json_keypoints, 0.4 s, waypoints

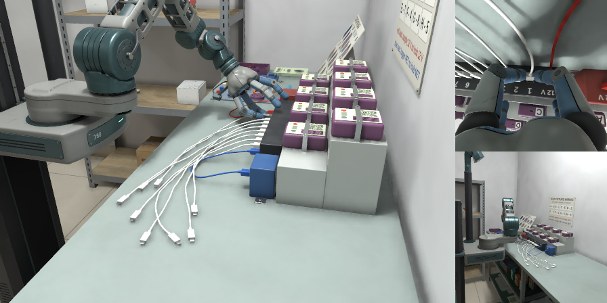R 528 350 853, 69 -11 -71, 55 73 42, 88, tips 0 -23 156, 18 0 158, 0 84 157, -87 0 158. Base. Camera 743 -795 1276, -26 86 -44, 96 28 -1
{"arm": {"points": [445.1, 363.1, 939.0, 498.4, 310.6, 830.6, 557.6, 389.1, 875.7], "thumb": [0.0, -23.5, 155.9], "index": [18.5, 0.0, 157.9], "middle": [0.0, 83.7, 157.3], "ring": [-87.2, 0.0, 157.5]}, "base": [0.0, 0.0, 0.000]}

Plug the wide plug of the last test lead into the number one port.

{"arm": {"points": [420.6, 362.8, 939.4, 478.0, 315.7, 834.2, 528.8, 383.2, 872.9], "thumb": [0.0, -16.4, 153.0], "index": [11.6, 0.0, 154.7], "middle": [0.0, 82.8, 157.5], "ring": [-87.3, 0.0, 157.4]}}
